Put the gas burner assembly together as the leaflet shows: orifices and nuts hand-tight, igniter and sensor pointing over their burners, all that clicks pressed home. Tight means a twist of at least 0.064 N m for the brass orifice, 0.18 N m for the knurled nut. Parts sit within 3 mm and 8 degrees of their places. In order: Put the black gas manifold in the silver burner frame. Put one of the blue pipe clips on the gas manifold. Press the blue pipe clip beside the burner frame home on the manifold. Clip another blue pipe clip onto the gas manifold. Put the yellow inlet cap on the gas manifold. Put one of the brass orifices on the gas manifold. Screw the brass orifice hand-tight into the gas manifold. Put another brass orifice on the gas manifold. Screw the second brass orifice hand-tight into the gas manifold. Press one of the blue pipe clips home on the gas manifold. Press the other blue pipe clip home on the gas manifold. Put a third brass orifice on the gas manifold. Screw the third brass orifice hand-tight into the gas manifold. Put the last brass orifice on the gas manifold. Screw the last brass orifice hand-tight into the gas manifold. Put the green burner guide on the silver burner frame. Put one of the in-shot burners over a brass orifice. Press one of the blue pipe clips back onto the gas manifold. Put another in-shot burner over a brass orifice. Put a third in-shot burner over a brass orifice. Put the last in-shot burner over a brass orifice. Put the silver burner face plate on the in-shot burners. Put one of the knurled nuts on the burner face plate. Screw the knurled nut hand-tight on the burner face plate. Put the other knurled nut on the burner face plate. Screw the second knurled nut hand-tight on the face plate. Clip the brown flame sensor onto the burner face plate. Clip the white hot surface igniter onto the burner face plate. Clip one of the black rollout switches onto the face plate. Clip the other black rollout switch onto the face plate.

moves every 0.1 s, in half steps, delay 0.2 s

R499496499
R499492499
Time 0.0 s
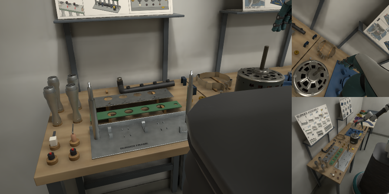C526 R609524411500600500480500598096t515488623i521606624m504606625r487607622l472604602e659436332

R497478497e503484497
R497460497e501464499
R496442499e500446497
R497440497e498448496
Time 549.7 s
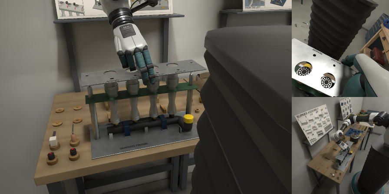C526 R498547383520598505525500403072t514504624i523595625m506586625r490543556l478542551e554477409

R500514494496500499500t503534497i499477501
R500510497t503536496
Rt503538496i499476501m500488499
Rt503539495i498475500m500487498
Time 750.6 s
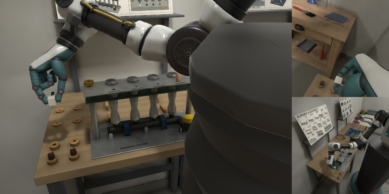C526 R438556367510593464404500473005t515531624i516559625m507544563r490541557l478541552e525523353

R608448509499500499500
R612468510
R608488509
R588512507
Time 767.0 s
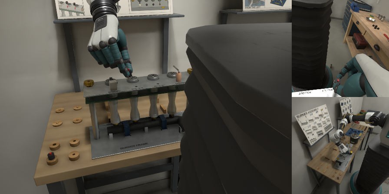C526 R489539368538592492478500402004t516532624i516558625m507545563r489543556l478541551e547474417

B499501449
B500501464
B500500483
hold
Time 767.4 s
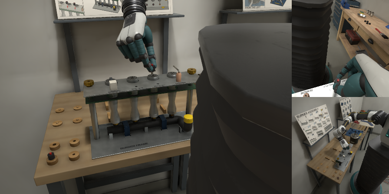C526 R502539376536592486463500407004t516532624i516558625m507545563r489543556l478541551e568474415

hold
hold
hold
hold
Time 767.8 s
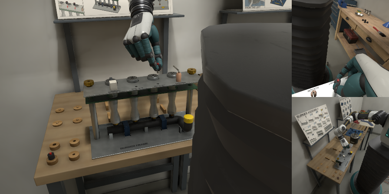C526 R506539378536592484459500409004t516532624i516558625m507545563r489543556l478541551e572474415

R500514500499500499500
R500530500497502497500
R500534500
R500524497500500497500t500513496
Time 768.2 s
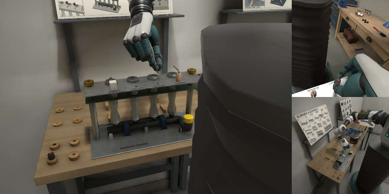C526 R506539378536592484459500409004t516532624i516558625m507545563r489543556l478541551e572476414

hold
R498502496
R499498499
hold
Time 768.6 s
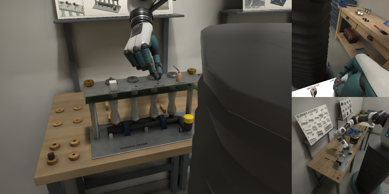C526 R506545378537591483459499409004t516532624i516558625m507545563r489543556l478541551e573486410

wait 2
R499502499501500501500
R500504500
R500504497500500503500
R500504497
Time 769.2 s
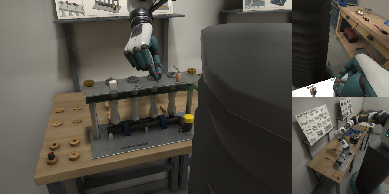C526 R506545378537591483459500409004t515532624i516558625m507545563r489543556l478541551e573487410

hold
R499504499
hold
R499504499
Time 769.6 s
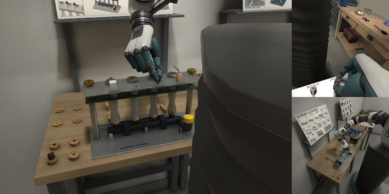C526 R506547378536592483459499409004t515532624i516558625m507545563r489543556l478541551e574487410

R499502499
R499504499
R499502499
R499504499
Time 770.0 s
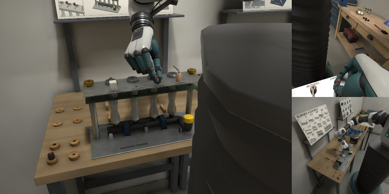C526 R506548378536592483459499409004t515532624i516558625m507545563r489543556l478541551e574488409

R499504499
hold
hold
R499498499
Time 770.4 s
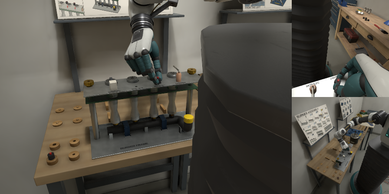C526 R506549378536592483459499409004t516532624i516558625m507545563r489543556l478541551e574490408

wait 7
Rt502513496i502488496
Rt501506498i501494498
Rt500499500i500501500
Rt500497500i500502500
Rt500496500i500504500
Rt499491500i499510499m500499503r500499502l500499502
Rt499494501i499510500m500498504r500498504l500499503
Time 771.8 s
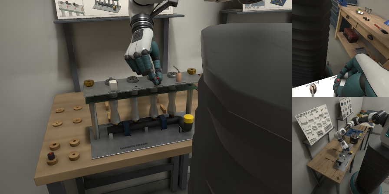C526 R506549378536592483459499409006t516531624i516560625m507545563r489543556l478541551e574490408

Ri500506500m500499507r500498507l501497504
Ri500501500m500499507l501499505
Rt500498500m499500506
Rr500500502l500501503
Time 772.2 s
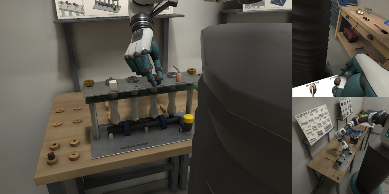C526 R506549378536592483459499409017t515525624i515570625m507544566r490541559l478540553e574490408

Rr500500502l500500502
Rm500500501
Rr500500501
R500494497l501500501
R500478497
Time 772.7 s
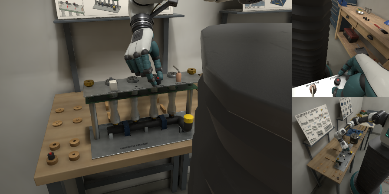C526 R506549378536592483459499409018t515524624i515570625m506543573r490541565l478539559e574490408

R494462494500502500500m500501501
R473454482501506501500t500501500
R450456466501508501500
R422464448502512504500
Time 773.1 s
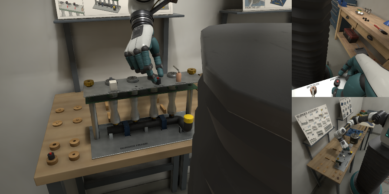C526 R506546378536592483459499409018t515523624i515570625m506543574r490541566l479539560e573485410

R408476437503514506500t500499500i500501500
R399490432503516506500t500499500
R398502427503516506500
R401518427504516504500
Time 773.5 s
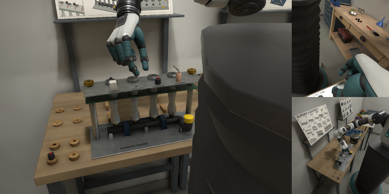C526 R493539370532593482452500412018t515524624i515570625m506544574r490541566l479539560e566501403

R405534429506514506500t500499500
R409550436506512506500
R413562447504510507500i500501500
R416574461506508506500
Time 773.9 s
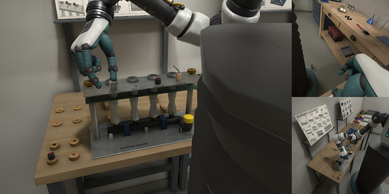C526 R476541358528594481444500417019t515523624i515571625m506544575r490541566l479539560e545525375

R416580475506506506500
R416586492506502506500
R417586506506500508500
R421588519506500508500
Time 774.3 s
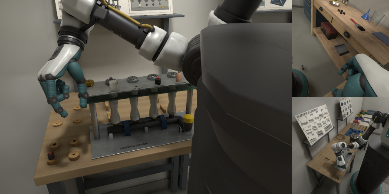C526 R458553349524595481439500421020t515522624i516572625m506544575r490541566l479539560e530529354

R428584523506500508500
R445574522
R464560518504500504500
R483536512
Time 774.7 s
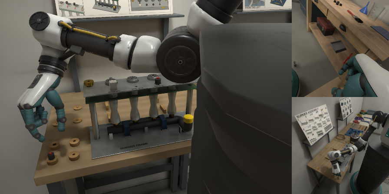C526 R440572350521596483439500421020t515522624i516572625m506544575r490541566l479539560e516524351

R496514507
hold
hold
hold
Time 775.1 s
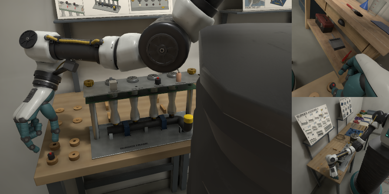C526 R435580353520597485439500421020t515522624i516572625m506544575r490541566l479539560e510520352

hold
hold
R503498500
hold
hold
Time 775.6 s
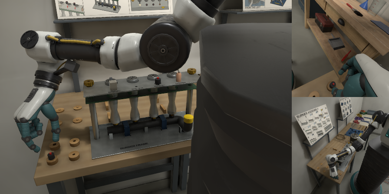C526 R435580353519597485439500421020t515522624i516572625m506544575r490541566l479539560e510520352

hold
R504516496
R507534493
R507540493500498500500
R501530496
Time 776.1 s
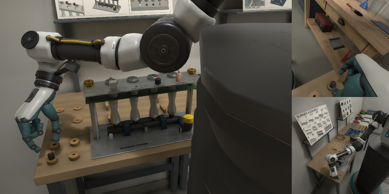C526 R435581353519597485439500421020t515522624i516572625m506544575r490541566l479539560e510520352

R500518497
R500510497
hold
hold
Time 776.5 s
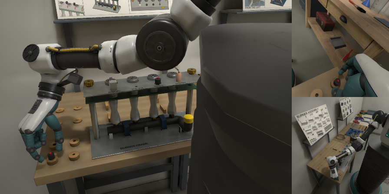C526 R436588353519597485439500421020t515522624i516572625m506544575r490541566l479539560e509518352

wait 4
R503496497
hold
hold
hold
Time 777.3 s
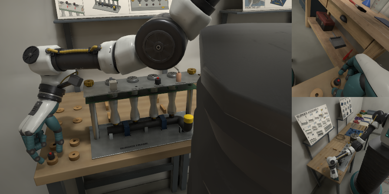C526 R436589353519597485439500421020t515522624i516572625m506544575r490541566l479539560e508518352

Ri500501500
R500498497t500505500i500497500m500500499l500500499
Rt500501500i499498500l500499500
Rt500505499i500496499l500500499
Rt500498500i499500500m500500501l501500500
R501496499t500503500i500497500m500500501
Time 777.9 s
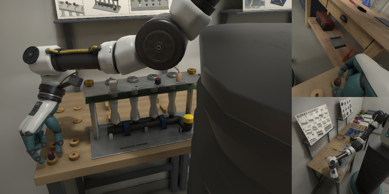C526 R436589352519597485439500421017t515525624i515570625m506544574r490541566l479539559e508518352

Ri500498501l500500501
Rt500504500i500496500
Rt500504500i500496500
Ri500495500
Rt500503500i500496500
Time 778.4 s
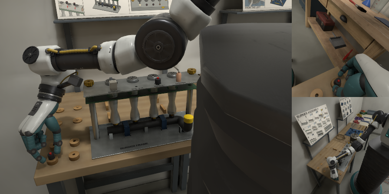C526 R436589353519597485439500421011t515528624i515567625m506544574r490541566l478539560e508518352

Rt500503500i500495500
Rt500503500i501495500
Rt500499500i501495500
Rt500501500i500499500
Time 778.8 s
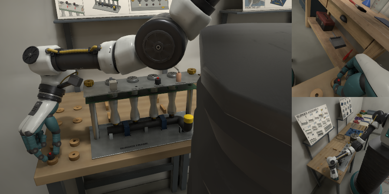C526 R436589353519597485439500421005t515532624i515561625m506544574r490541566l478539560e508518352

Rt500507498i500494498m500500499r500500499l501500499
Rt501513496i501490496m500500497r500500497l501500497
Rt501515495i502487495
Rm500500497r500500497l501500497
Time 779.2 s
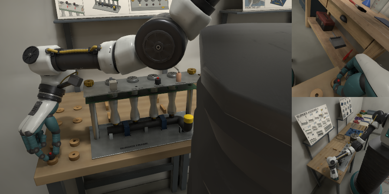C526 R436589353519597485439500421004t515532624i516559625m506544574r490541565l479539559e508518352

Rm500500497r500500497l501501497
Ri502487495m500500497
Rt502513496m500500497r500501497l500500498
Rm500500497l500500498
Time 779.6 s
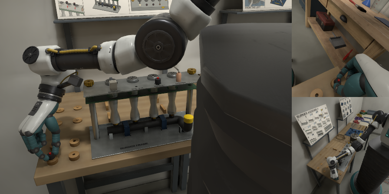C526 R436589353519597485439500421003t515533624i516559625m506544570r490541561l479540555e508518352

hold
R501494499m500500497r500501497l500501498
R503476497
R508454497m500500497
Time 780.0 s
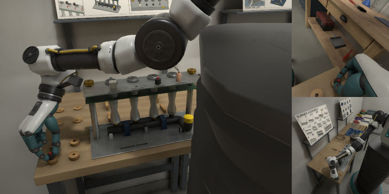C526 R436589353519597485439500421003t515533624i516559625m506544567r490541559l479540553e508518352

R522428494
R541410492t502514496m500501498r500501499l500501499
R556402490500498500500
R565402490
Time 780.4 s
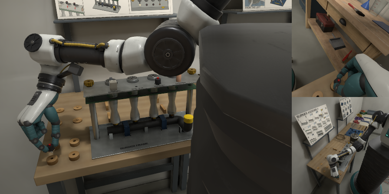C526 R438580352519597485439500421003t515533624i516559625m507544564r490542556l478541552e513521351

R572406491
R579410495499498499500
R588420501
R594428509
